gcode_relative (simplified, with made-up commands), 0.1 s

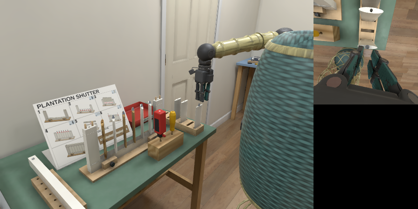R 467 -354 223, 0 -1 -100, -38 -93 1, 22. Base. Camera 113 673 623, 48 -78 -39, -85 -53 0

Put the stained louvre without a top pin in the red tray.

G91 G1 X5.2 Y10.3 Z14.7 A0.1 B-0.1 C-1.2 S22.0
